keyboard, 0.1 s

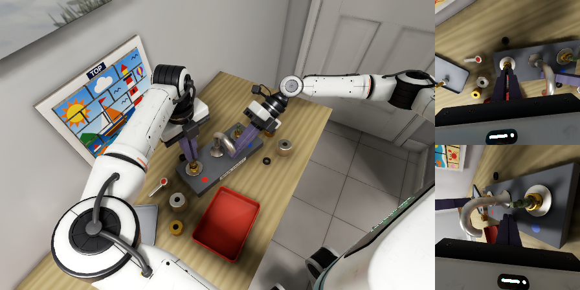R 12 615 416, -66 59 -46, 56 80 23, 0. L -109 551 370, 0 100 0, 76 0 65, 6. Base. Camera 660, -5 81 59, 100 6 0

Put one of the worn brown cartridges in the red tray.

R> r1 z6 L> d4 r10 s4 x6
